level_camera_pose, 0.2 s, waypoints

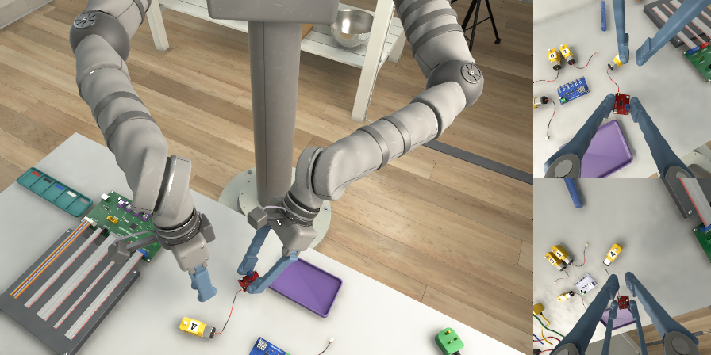R -120 639 251, 10 98 -18, -51 21 83, 13. L -35 673 282, -49 79 -38, -45 15 88, 29. Camera 724, -1 79 61, 100 1 0
R470660313510598482449521583013 L491668321451579462455515588029

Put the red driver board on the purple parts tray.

R461654319501599487443511581013 L497668322453582466455511589000
